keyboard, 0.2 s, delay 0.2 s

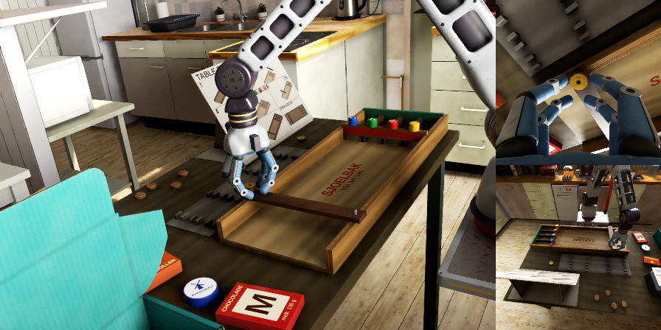R -44 459 949, 1 100 0, 89 -1 46, 32, tips 18 -23 147, 18 25 147, -18 16 144, -18 -17 145. Base. Camera 543, -5 39 92, 99 12 0

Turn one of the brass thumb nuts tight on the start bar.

> d3 w7 q25 x1 middle 0 1 0 ring 0 -1 0
